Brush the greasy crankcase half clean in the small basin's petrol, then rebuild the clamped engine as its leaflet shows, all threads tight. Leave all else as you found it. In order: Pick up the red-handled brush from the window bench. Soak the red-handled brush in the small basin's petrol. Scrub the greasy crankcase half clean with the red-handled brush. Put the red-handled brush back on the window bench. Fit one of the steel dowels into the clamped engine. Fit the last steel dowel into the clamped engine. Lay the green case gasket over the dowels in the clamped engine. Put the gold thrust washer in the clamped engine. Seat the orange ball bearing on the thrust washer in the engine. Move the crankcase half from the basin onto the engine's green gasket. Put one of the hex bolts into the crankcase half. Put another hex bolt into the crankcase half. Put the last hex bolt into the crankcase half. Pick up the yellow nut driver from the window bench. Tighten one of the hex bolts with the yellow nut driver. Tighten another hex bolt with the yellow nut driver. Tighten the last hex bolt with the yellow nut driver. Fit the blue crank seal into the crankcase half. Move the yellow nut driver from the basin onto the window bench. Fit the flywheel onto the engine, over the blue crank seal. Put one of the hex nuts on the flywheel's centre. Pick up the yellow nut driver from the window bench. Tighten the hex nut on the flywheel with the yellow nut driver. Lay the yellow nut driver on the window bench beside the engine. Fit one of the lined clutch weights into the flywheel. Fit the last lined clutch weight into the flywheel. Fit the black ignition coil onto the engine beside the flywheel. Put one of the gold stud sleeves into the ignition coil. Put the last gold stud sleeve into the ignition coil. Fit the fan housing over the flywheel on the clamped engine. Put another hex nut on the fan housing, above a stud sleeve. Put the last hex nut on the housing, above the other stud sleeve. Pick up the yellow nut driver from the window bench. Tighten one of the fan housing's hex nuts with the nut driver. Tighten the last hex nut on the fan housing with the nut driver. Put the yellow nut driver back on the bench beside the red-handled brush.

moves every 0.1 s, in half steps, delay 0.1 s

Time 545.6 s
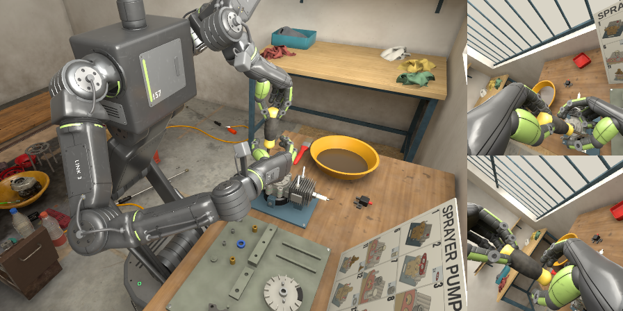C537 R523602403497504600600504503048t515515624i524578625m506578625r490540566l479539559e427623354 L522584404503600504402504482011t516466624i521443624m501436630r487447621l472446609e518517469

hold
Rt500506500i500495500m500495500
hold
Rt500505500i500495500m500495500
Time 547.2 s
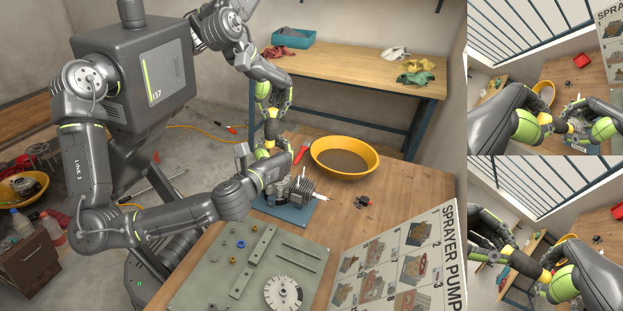C537 R523602403497504600600503502021t515529624i523564625m507565625r490540564l479539557e427623354 L522584404503600505402504482011t516466624i521443624m501436630r487447621l472446609e518517469

Rm499486494r500500497l501501498
Rr500500497l500500498
Rr500500497l500500498
hold
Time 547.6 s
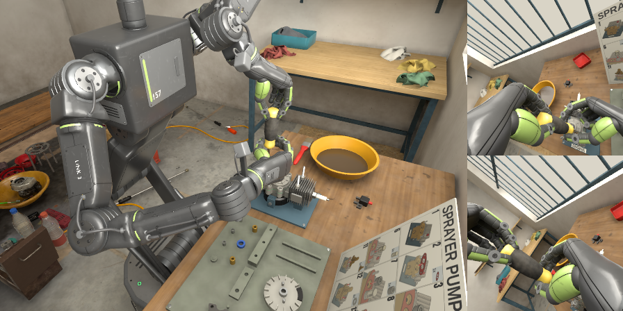C537 R523602403497504600600503503020t515529624i523564625m506565625r490540561l479540554e427623354 L522584404503600504402504482011t516466624i521443624m501436630r487447621l472446609e518517469

Rr500501497l500501498 Lt496481493m503517493
Lt498494498m502508497
Lt500501500i500499500m500499500r500499500l500499500
Rr499501499l500501499 Lt500503500i500497500m500497499r500496500l500496500
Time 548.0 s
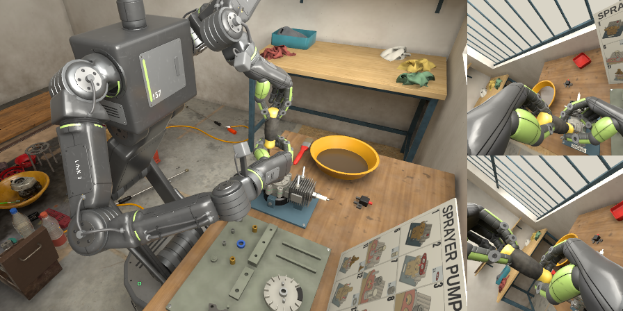C537 R523603403497504600600503502020t515529624i523564625m506565625r491541557l479540552e427623354 L522584404503600504402504482012t516466624i520443624m501436630r487447621l472446609e518517469

Lt500505500i500495500m500496499r500494500l500494500
Lt499517500i500480501m501487497r499479501l500480500
Rt502527490i499486496r500502499 Lt499518500i500472501m502483496r499472500l500476500
Li500473499m503486495r501477499
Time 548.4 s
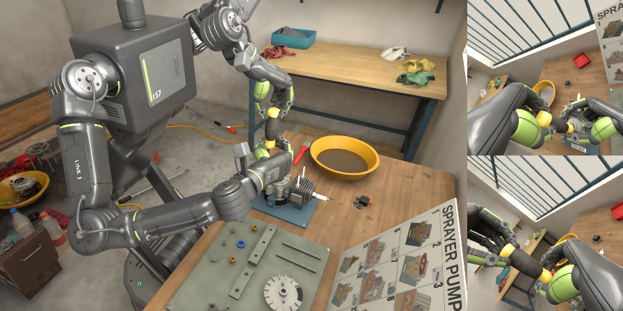C537 R523603403497504600600503502021t516529624i523565625m506565625r490542556l478541551e427623354 L522584404503600504402504482027t516474624i521435624m501428629r487438622l472436610e518517469

Lt500505500i500494500m502496498r501491499l501491499
Li500505501m501502500r501500500
hold
hold
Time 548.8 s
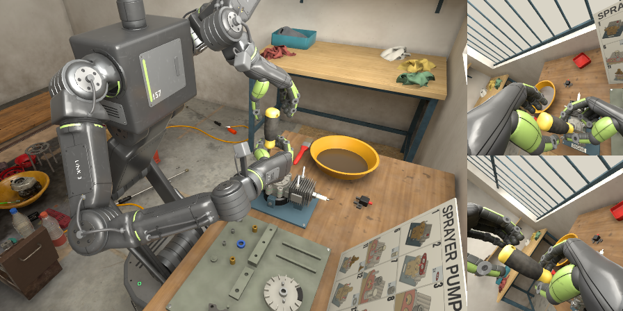C537 R523603403497504600600503503020t515529624i524564625m506565625r490543556l478541551e427623354 L522584404503600504402504482055t515487624i521416625m503417625r488418621l472417609e518517469

L499506510487500505500m500501500
L499514514477500510500
L499518512483500508500
L497518506
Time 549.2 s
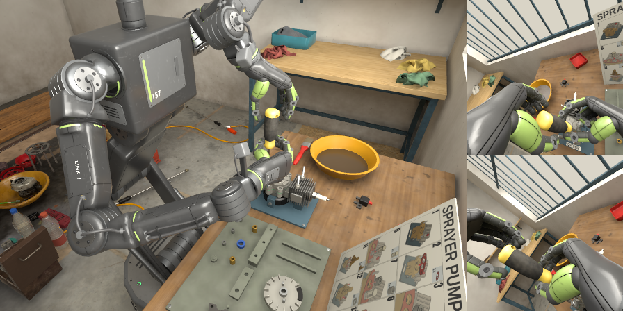C537 R523603403497504600600503502020t515529624i524564625m506565625r490543556l478541551e427623354 L522586405500600496402499482053t515487624i521419626m504419625r488419621l473417609e521517473

L496510502498500502500
hold
hold
hold
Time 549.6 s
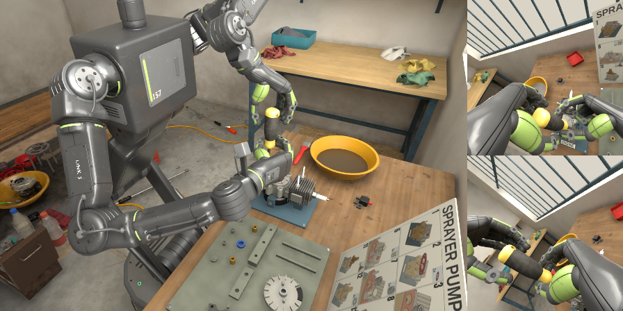C537 R523603403497504600600503503020t515529624i524564625m506565625r490543556l478541551e427623354 L522588405498600493402496482053t515487624i521419626m504419625r488419621l473417609e523518474

hold
hold
Lt500495500i500505500m500505500r500505500l500505500
hold
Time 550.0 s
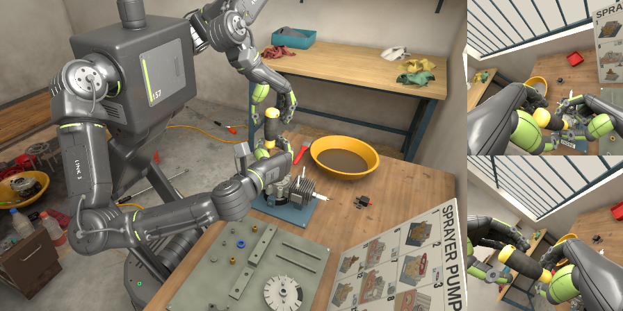C537 R523603403497504600600503503020t515529624i524564625m506565625r490543556l478541551e427623354 L522588405498600493402496482053t515487624i521419626m504419625r488419621l473417609e523518474

Lt500495500i500505500m500505500r500505500l500505500
Lt500496500i500506500m500505500r500505500l500505500
Rt504527490i497486495 Lt500496500i500506500m500505500r500505500l500505500
Lt500496500i500506500m500505500r500505500l500505500
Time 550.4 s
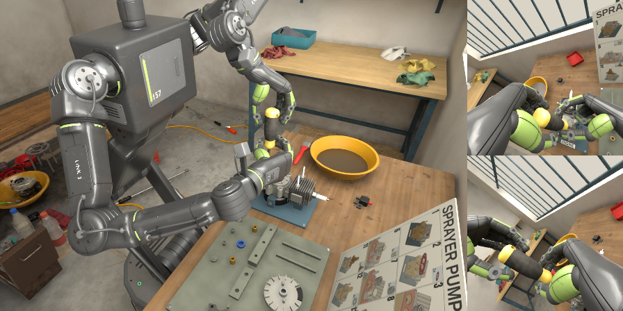C537 R523603403497504600600503503020t515529624i524564625m506565625r490543556l478541551e427623354 L522588405498600493402496482040t515481624i521426626m504426625r488425622l472424609e523518474

Lt500496500i500507500m500505500r500505500l500505500
Lt500496500i500501499m500505500r500505500l500505500
Lt500496500m500505500r500505500l500505500
Lt500501500m500505500r500505500l500505500
